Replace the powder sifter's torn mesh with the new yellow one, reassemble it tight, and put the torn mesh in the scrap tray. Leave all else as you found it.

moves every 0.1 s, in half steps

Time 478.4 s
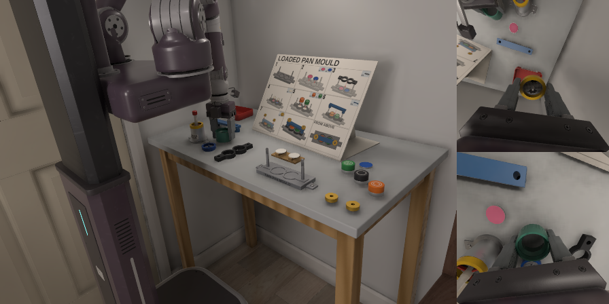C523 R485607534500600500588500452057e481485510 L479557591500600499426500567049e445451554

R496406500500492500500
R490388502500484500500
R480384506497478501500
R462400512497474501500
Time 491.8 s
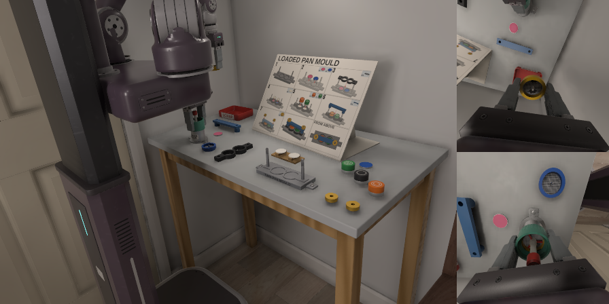C523 R461599543500600500443500418058e463481511 L479557591500600499426500567049e445451554

hold
R499498497500508500500
R499498497501546498500
R499498497501588498500
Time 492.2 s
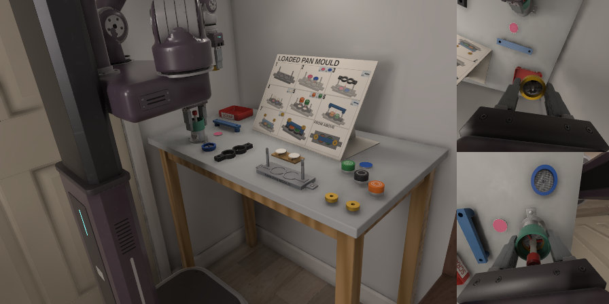C523 R461599543500600500425500434058e463481511 L479557591500600499426500567049e445451554

R499498497501606498500
R499498497499610497500
R501498498499610497500
R501498498499610497500
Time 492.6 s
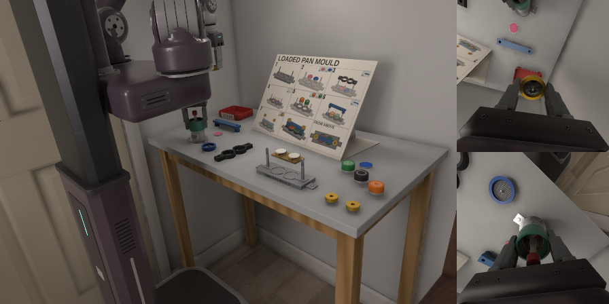C523 R460599543499600500401499511058e464481511 L479557591500600499426500567049e445451554

R501498498499610497500
R501498498499610497500
R501498498499610497500
R499498497498610499500
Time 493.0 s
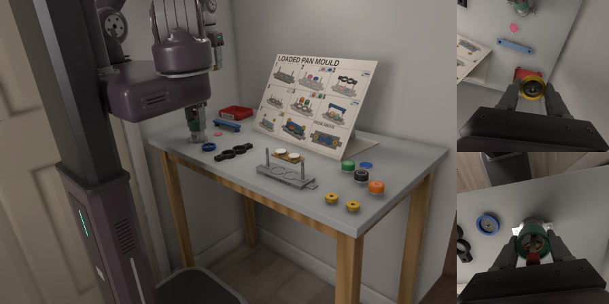C523 R460600543499600501441499581058e464481511 L479557591500600499426500567049e445451554

R499498497498610499500
R499498497498610499500
R500498496496610498500
R500498496496608498500
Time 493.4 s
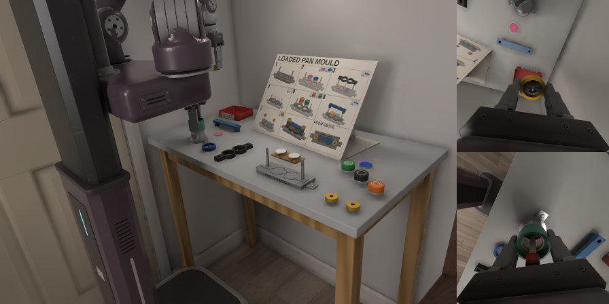C523 R460600543500600501519499598058e463481511 L479557591500600499426500567049e445451554

R500498496498598499500
R500498496497584501500
R500498496497576501500
R499498497497582501500
